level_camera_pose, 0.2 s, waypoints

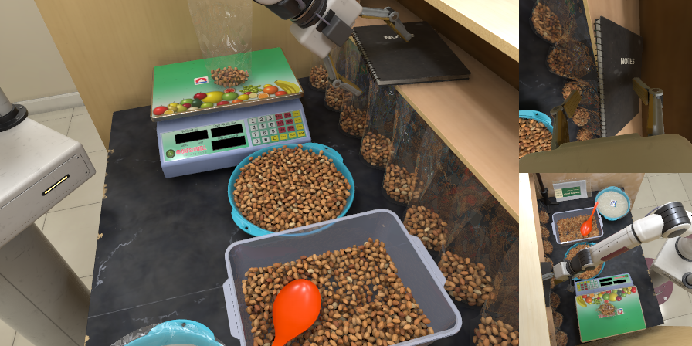R 194 350 629, 71 67 20, 64 -74 18, 112. Camera 548, -5 70 71, 100 7 0
R548588407571567520564426518112

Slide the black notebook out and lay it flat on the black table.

R548588407572567520564426518112
